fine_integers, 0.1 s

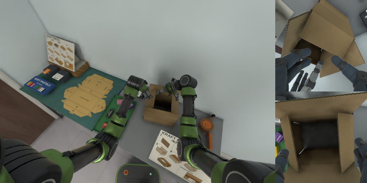R 608 -185 305, 17 0 -99, -18 -98 -4, 126, tips 0 -75 145, 12 74 146, -12 74 147. L 606 -49 326, 4 -49 -87, 96 27 -11, 40, tips 0 29 146, 12 -28 147, -12 -28 147. Base. Camera 108 3 1032, 59 3 -81, 6 -100 0
60786,-18495,30495,-30970,2913,-2611,12610,0,-7546,14529,1152,7431,14635,-1151,7427,14652,60634,-4928,32582,16284,22274,-5450,4044,0,2934,14573,1152,-2827,14651,-1152,-2814,14658,0,0,0

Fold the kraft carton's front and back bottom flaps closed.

61071,-17927,30799,-31216,3042,-2684,12610,0,-7553,14524,1151,7431,14638,-1152,7448,14610,60186,-4871,32637,20255,19533,-2789,4048,0,2983,14557,1152,-2806,14650,-1152,-2778,14651,-6,-11,-4
